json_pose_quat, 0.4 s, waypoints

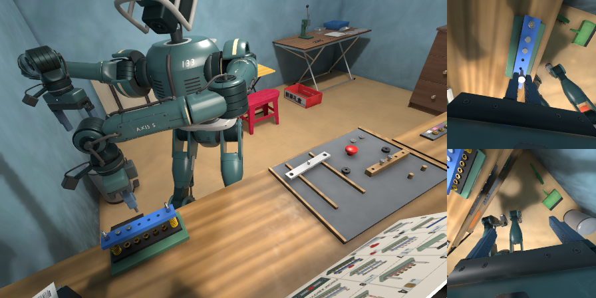R 329 -255 310, 0 0 -100, 0 -100 0, 110. L 512 -18 197, 0 0 -100, -79 -62 0, 14. Base. Camera 822 352 623, -76 -24 -60, -20 97 -13
{"right": {"position": [0.329, -0.255, 0.310], "rotation": [0.001, 1.000, 0.000, 0.000], "gripper": 0.110}, "left": {"position": [0.512, -0.018, 0.197], "rotation": [0.002, -0.900, 0.436, 0.001], "gripper": 0.014}, "base": [0.000, 0.000, 0.000]}

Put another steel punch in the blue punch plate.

{"left": {"position": [0.520, -0.030, 0.155], "rotation": [0.001, -0.900, 0.437, -0.005], "gripper": 0.008}}
